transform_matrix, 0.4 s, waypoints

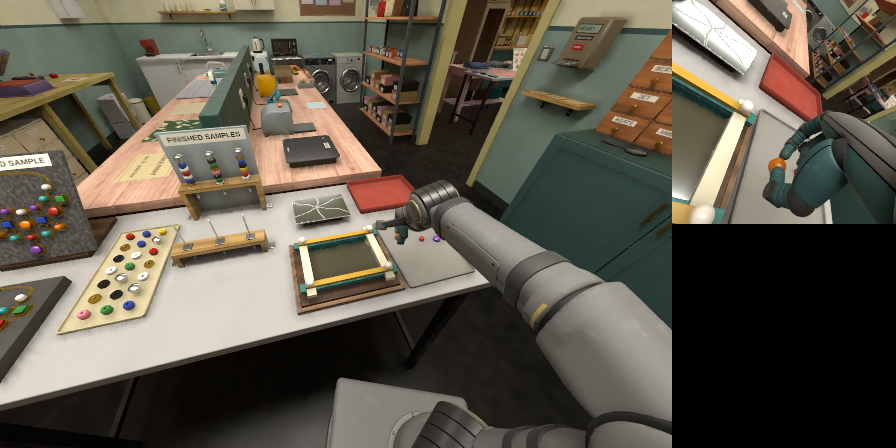R 456 68 116, 0 0 -100, 100 4 0, 5, tips 15 26 91, 16 50 91, 6 38 54. Base. Head 8 42. Camera 39 168 527, 73 10 -68, 14 -99 0
matrix: -0.035 0.999 0.004 0.456 0.999 0.035 -0.001 0.068 -0.001 0.004 -1.000 0.116; gripper: 0.005; thumb: 0.015 0.026 0.091; index: 0.016 0.050 0.091; middle: 0.006 0.038 0.054
base: 0.000 0.000 0.000
head: 0.140 0.731

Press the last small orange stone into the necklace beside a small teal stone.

matrix: -0.036 0.999 0.004 0.456 0.999 0.036 -0.003 0.069 -0.003 0.004 -1.000 0.116; gripper: 0.000; thumb: 0.015 0.029 0.088; index: 0.016 0.047 0.090; middle: 0.006 0.037 0.054
base: 0.004 0.042 0.069
